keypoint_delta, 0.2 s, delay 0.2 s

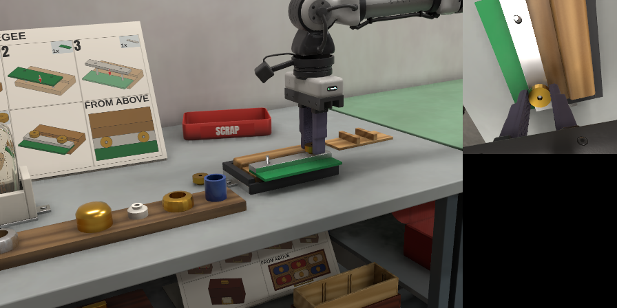R 128 269 862, 0 100 1, -41 0 91, 27. Base. Camera 1128, -2 31 95, 100 5 0

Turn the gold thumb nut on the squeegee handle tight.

R500500500463500512537500488 B500500500
